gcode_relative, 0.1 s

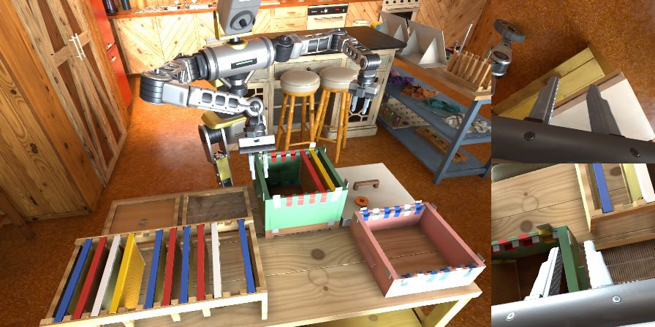R 520 -178 260, 51 -19 -84, -37 -93 -1, 29. L 350 439 241, -1 1 -100, 92 39 0, 36. Base. Camera 1086 -512 821, -70 36 -62, 48 88 -4

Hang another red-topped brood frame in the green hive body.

T1 G91 G1 X4.8 Y-22.9 Z-6.9
